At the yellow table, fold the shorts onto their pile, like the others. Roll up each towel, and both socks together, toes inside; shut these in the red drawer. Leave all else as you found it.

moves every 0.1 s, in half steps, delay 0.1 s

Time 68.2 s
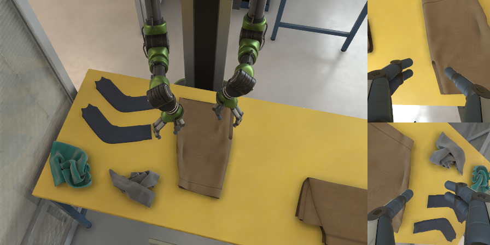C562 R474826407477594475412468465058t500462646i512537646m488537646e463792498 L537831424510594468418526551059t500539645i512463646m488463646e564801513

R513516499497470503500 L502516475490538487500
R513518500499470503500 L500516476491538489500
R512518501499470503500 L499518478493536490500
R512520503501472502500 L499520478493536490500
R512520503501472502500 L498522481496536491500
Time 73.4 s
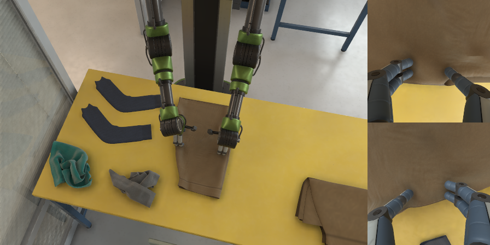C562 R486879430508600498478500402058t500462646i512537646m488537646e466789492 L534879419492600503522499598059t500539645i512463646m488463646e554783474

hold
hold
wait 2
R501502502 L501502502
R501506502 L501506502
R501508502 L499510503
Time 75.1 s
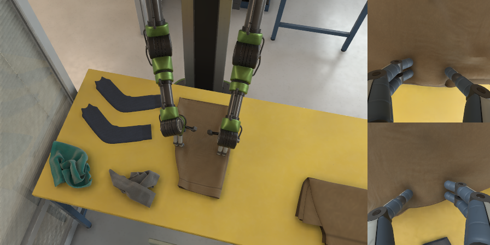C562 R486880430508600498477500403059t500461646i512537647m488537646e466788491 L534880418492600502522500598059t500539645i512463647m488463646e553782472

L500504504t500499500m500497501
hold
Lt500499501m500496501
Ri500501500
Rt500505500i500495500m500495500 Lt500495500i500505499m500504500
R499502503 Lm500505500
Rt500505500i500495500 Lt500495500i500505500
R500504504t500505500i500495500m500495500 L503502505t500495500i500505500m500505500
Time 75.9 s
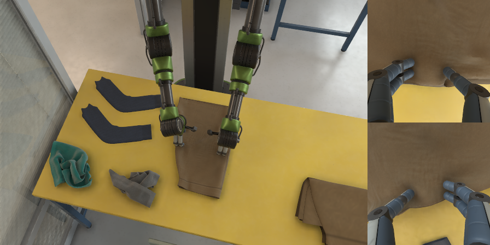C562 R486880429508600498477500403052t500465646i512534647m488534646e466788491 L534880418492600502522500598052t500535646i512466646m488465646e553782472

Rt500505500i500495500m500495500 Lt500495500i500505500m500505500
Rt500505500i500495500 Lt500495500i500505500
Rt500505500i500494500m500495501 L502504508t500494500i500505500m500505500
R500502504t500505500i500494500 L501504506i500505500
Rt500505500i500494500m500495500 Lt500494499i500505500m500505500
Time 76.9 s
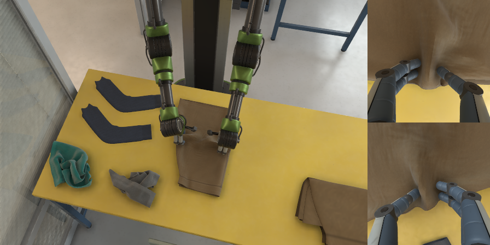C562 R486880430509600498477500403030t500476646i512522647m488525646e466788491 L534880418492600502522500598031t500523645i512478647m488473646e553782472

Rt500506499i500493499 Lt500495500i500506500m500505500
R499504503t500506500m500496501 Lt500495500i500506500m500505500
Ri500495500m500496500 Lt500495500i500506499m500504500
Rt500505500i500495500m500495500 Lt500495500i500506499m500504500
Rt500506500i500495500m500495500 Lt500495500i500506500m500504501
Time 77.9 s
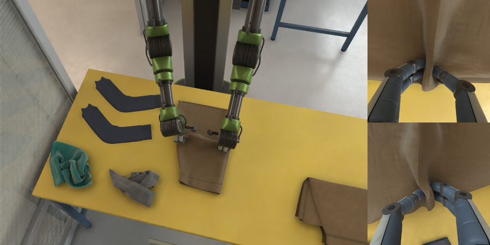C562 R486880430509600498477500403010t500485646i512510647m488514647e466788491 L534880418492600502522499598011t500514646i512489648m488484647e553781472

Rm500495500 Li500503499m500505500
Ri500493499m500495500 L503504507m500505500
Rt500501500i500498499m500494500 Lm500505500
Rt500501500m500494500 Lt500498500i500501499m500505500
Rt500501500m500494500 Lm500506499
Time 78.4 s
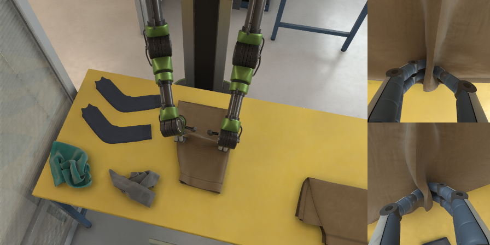C562 R486880429509600498477500403008t500483646i512507648m488509647e466788491 L534880418492600502522499598009t500516646i512490647m488488647e554782473

Rm500496499 Lt500493497i500506498m500505498
Rt500514495i500488495m500490495 L501504506t500480490i500516493m500514493
Rt500526487i500479489m500481489 Lt500470482i500525487m500523488
R500502504t500534480i500472484m500474485 Lt500468480i500526485m500525487
R500502504
Rt500531481 Lm500523488
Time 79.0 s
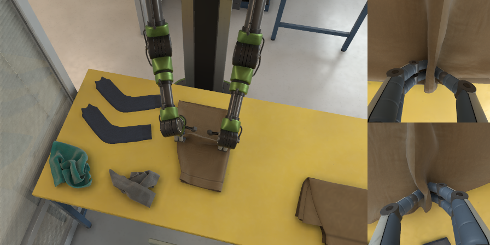C562 R486880430509600498477500403003t500485644i512504646m488506646e466788491 L534880418492600503522499598003t500512644i512492646m488492645e553782473

R500504504 L503504505
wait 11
R500506504
hold
R500504504
L503506505
hold
L503504505
hold
hold
hold
hold
hold
hold
hold
hold
hold
hold
R498500505498500501500 L503500505498500501500
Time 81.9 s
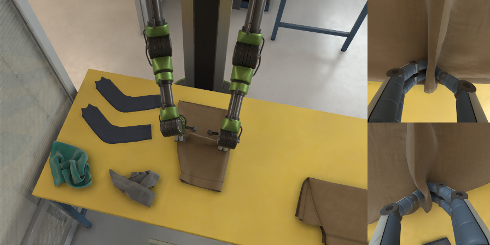C562 R486880430509600498477500403003t500485644i512504646m488506646e466788491 L534880418492600503522499598003t500512644i512492646m488492645e553781472

R498494505495500503500 L503494505495500503500
R500486504490500502500 L503488505490500502500
R500478504488500503500 L501478506486500504500
R499470503484500503500 L501470506484500503500i500525486
R497464503480498505500 L501464506480500505500
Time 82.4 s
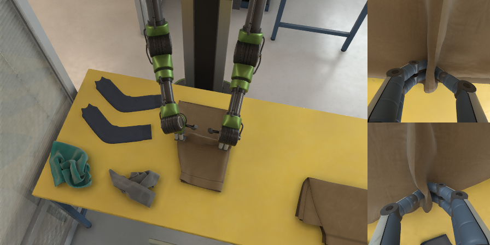C562 R486877430507599492477494403002t500486644i512504646m488506646e465792498 L534877418490599496522506597003t500512644i512492646m488492645e556788482

R499458503478498506500 L502458504478500506500
R498452501475498507500 L501452502475502507500
R500446500473500508500 L500446500473502508500
R499444498472500506500 L500444500472502506500
R499440498472500506500 L499440498472500506500
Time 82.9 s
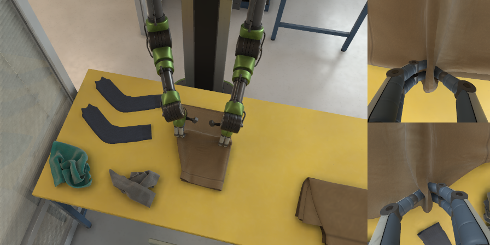C562 R486867429503597474479475405002t500486644i512505646m488507646e464797511 L534868418486597478522524594003t500512644i512492646m488492645e560796496

R497438495472500506500 L499440498472500506500
R497438493470500507500 L499438494470500507500i500526486
R498438490470500507500 L498438492470500507500
R498438490472500506500 L497438488470500507500
R496438486473500508500 L496438486473500508500t500470482
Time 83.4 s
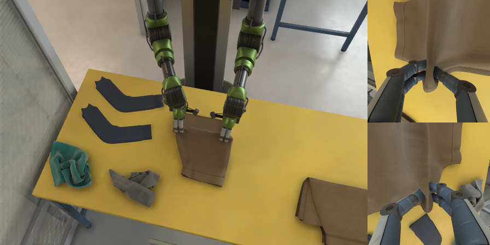C562 R485856427499590457480457412002t500487644i512505647m488507647e463800519 L534856416482590461520542588003t500512644i512492646m488492645e562799505

R495440485475500507500 L495438485475500507500
R495440485475500507500 L497440484477500506500
R495440485477500506500 L496440482476500505500
R494442483478500506500 L496442482478500506500
R493442481480500505500t500529483 L496442482480500505500
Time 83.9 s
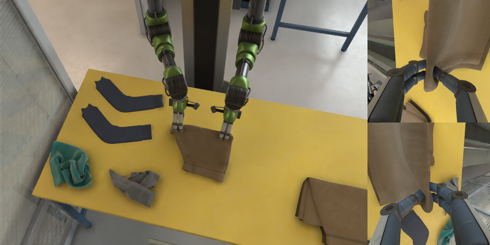C562 R484842422495580440483440422002t500487643i512505647m488507647e462801525 L533842412478580444518560578003t500512644i512492646m488491646e564800512

R493444481482500504500 L495444480482500504500
R494444478482500504500 L494444478482500504500
R494446477482500504500 L494444477482500504500m500524487
R493446475484500503500 L493444475482500504500
R492446473484500503500 L494446472484500503500
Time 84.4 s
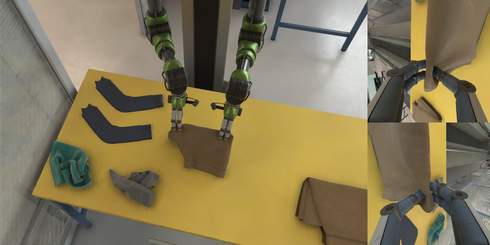C562 R483832418493572431484431429002t500487643i512505647m488507647e462801525 L531832407476573435516569571003t500512644i512491647m488491646e564800512

R493446470485500505500 L493446470485500505500
R492446468485500505500 L492446468485500505500
R491446467486500504500 L491446467485500505500
R491448467486500504500 L491448467486500502500
R491450467488500503500 L491450467487500501500
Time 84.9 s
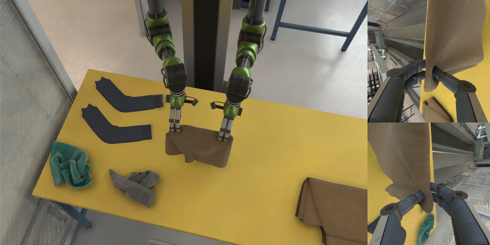C562 R482821411491565424486424437002t500487643i512505647m488507647e463800521 L530821400474564428514576563003t500511644i512491647m488491646e563800508

R491452467488500503500 L491452467490500502500
R490458469490500502500 L492456468490500502500
R491462471492500502500 L494462472
R494468477494500501500 L494468477494500501500
R495472480 L495474480495500503500
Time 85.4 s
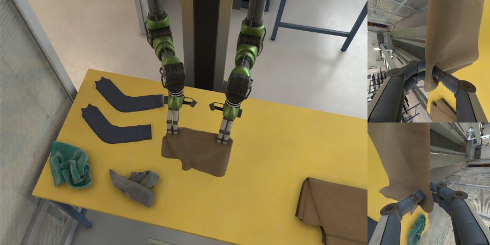C562 R480812403490559420487420442002t500487643i512505647m488507647e464799516 L528812393473559424513580558003t500511644i512491647m488491646e561798503

R495478485496500500500 L495478485
R495484489 L497482488
R497490495
L499494498
hold
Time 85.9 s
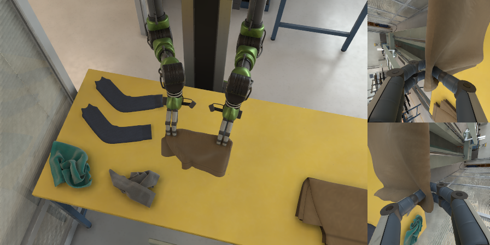C562 R479808400490558419487418444002t500487643i512505647m488507647e465798512 L527808389473558423513581557003t500511644i512491647m488491646e560797499

L501496502497500499500
hold
hold
L499498503
L499498503500500500500
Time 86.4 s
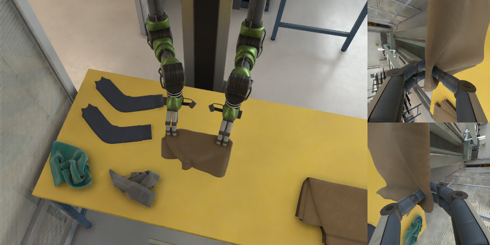C562 R480808400490557419487418444002t500487643i512505647m488507647e465798512 L527808389473557422513582556003t500511644i512491647m488491646e560797499

hold
hold
hold
hold
hold
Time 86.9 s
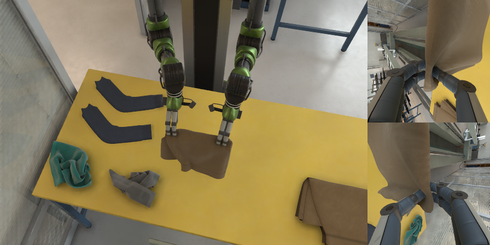C562 R479808400490558419487418444002t500487643i512505647m488507647e465798512 L527808389473557423513582556003t500511644i512491647m488491646e560797499

hold
hold
hold
hold
hold
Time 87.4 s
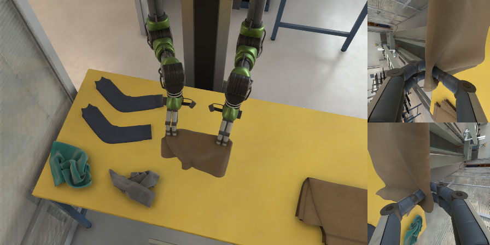C562 R479808400490558419487418444002t500487643i512505647m488507647e465798512 L527808389473557423513582556003t500511644i512491647m488491646e560797499

hold
hold
hold
hold
hold
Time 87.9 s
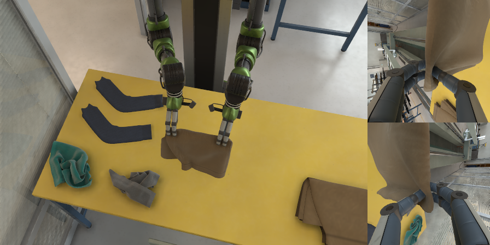C562 R479808400490558419487418444002t500487643i512505647m488507647e465798512 L527808389473557423513582556003t500511644i512491647m488491646e560797499

hold
hold
B500501500
B501506500
B502513500
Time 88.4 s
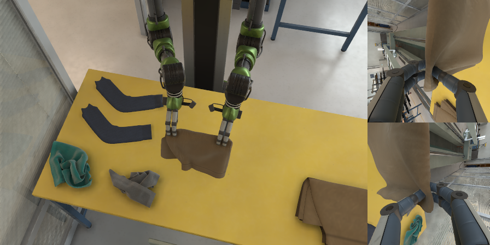C562 R480808400490558419487418444002t500487643i512505647m488507647e465798512 L527808389473557423513582556003t500511644i512491647m488491646e560797499

B503521500
L509500500 B504528500
B506535500
B507541500
B508547499
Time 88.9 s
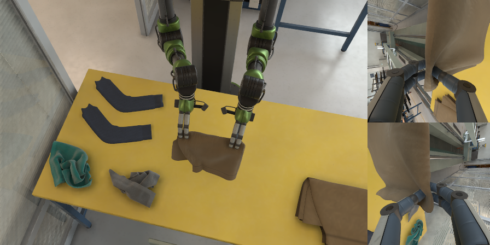C562 R494808396491557419487418444002t500487643i512505647m488507647e477798509 L541808386473557423513582556003t500511644i512491647m488491646e572797496

B508552499
B509556500
B509560500
B510564500
B510566499
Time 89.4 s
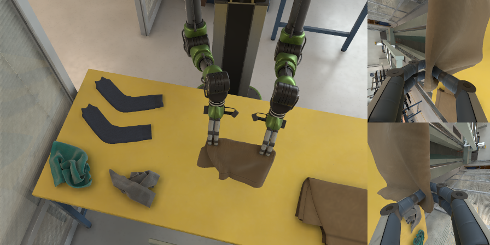C562 R522808389490558419487418444002t500487643i512505647m488507647e505798502 L570808378473557423513582556003t500511644i512491647m488491646e600797488

B511567499
B511568500
B511568500
B510567500
B510564499
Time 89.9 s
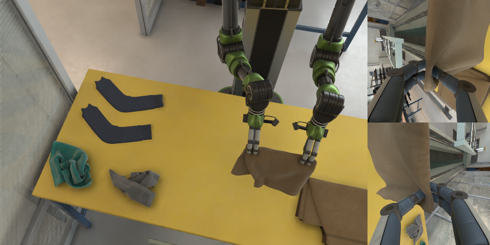C562 R562808378490558419487418444002t500487643i512505647m488507647e548798491 L610808367473557423513582556003t500511644i512491647m488491646e643797477

B510562500
B510558500
B509554500
B508549499
B506543499
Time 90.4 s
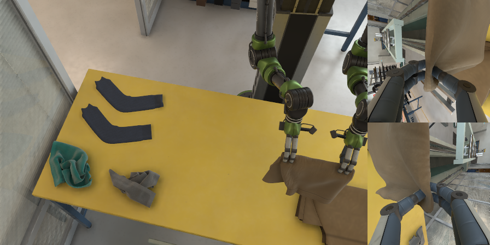C562 R592808370490558419487418444002t500487643i512505647m488507647e578798483 L640808359473557423513582556003t500511644i512491647m488491646e673797469

B505537500
B505530500
B504523500
B503516500
B501509500
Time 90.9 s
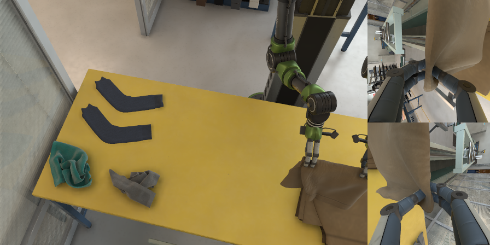C562 R607808366490558419487418444002t500487643i512505647m488507647e593798479 L655808355472557423513582556003t500511644i512491647m488491646e688797465

hold
hold
hold
hold
hold
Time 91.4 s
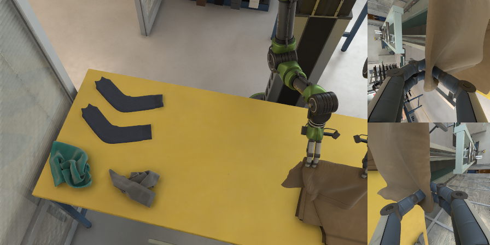C562 R607808367490557419487418444002t500487643i512505647m488507647e593798479 L655808356473557423513582556003t500511644i512491647m488491646e689797465

hold
hold
hold
hold
hold
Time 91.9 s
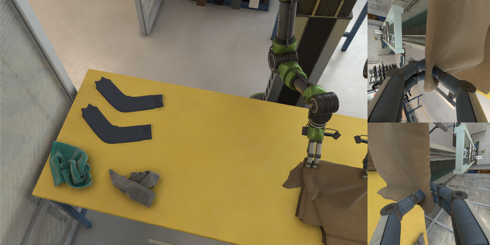C562 R607808366490558419487418444002t500487643i512505647m488507647e593798479 L655808355473557423513582556003t500511644i512491647m488491646e689797465

hold
hold
R501498502
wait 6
R504498498 L504498498
R506496493 L506496493
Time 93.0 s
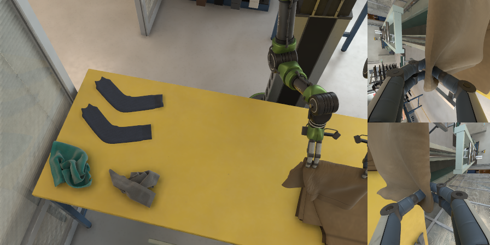C562 R607808366490558419487418444002t500487643i512505647m488507647e593798479 L655808355473557423513582556003t500511644i512491647m488491646e689797465

R509496487498500501500 L511494486498500501500
R511496482 L513494481
R516496477496500502500 L515494475496500500500
R518494472 L518496472496500500500
R520494467496500500500 L520494467
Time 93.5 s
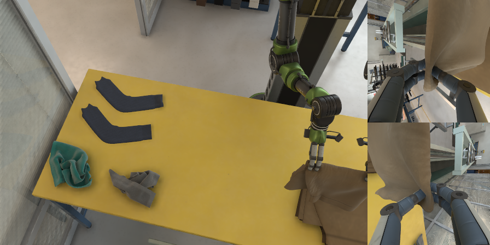C562 R609808363489557418487418445002t500487643i512505647m488507647e594797476 L657808352472557422513582555003t500511644i512491647m488491646e689796463

R522494463496500500500 L522492463496500500500
R524494456494498501500 L524494456494500501500
R524494451 L525494453
R524492447494500501500 L526494446494498501500
R525494444494500501500 L525494444494498501500
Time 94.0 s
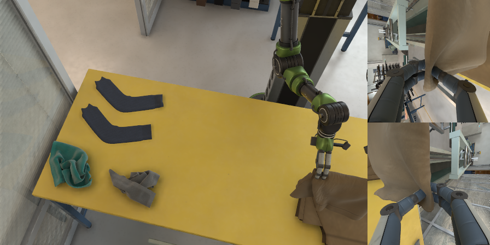C562 R615807353490554416488416447002t500487643i512505647m488507647e598793468 L662807342472554420513584553003t500511643i512491647m488491646e690793456

R524494442494500501500 L525494440494500501500
R521496442494500501500 L523494441495500503500
R519496441495500503500 L519494441494500501500
R516496440495500503500 L517496441494500501500
R511494439 L512496441494500501500
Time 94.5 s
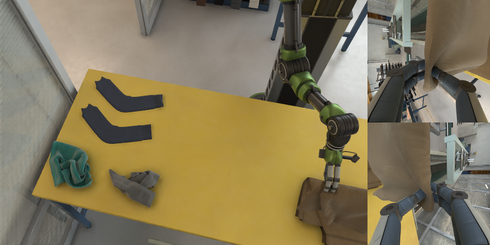C562 R619807342489551415488414450002t500487643i512505647m488507647e600789460 L667806330472551419512586550003t500511643i512491647m488491646e691790449

R510496440494498501500 L510496440
R506496442 L508496441495498503500
R504498443494498501500 L506496442
R500498443 L502498442494500501500
R498500444496500500500 L500498443
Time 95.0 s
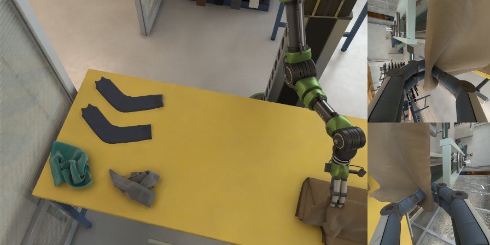C562 R622806328489548413489412453002t500487643i512505647m488507647e603782451 L669806317472548417510588547003t500511643i512491647m488491646e691784440

R497502446496500500500 L497502446496500500500
R496506449 L496506449496500500500
R496510453496500502500 L496510453
R493512457 L496512458496500500500
R494512463496500502500 L496512462
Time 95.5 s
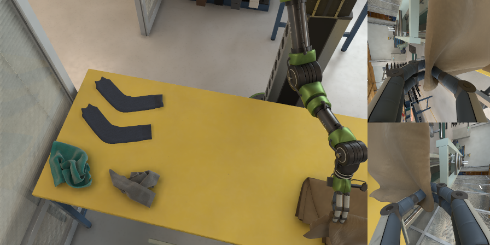C562 R622808316489546412490411455002t500488643i512505647m488508647e604774442 L669808305472546416511589544003t500511643i512491647m488491646e691776431

R494512468 L496512467
R494512472 L494510472498500501500
R493510477497500499500 L493508477
R494506483 L494506483498500501500
R495504489 L496504486
